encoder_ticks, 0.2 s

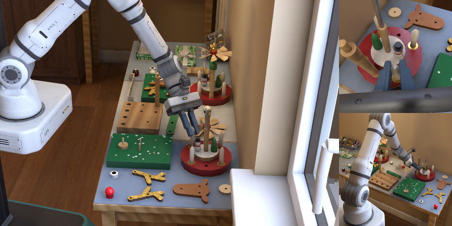R joints -17 38 110 -82 42 -45, 648 31 85, 49 -53 -69, -74 -67 0, 13. Torso joints 437. Camera 940 -1465 1052, -21 84 -51, 97 25 2
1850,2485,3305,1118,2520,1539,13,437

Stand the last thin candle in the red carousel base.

1850,2493,3304,1109,2519,1550,9,437
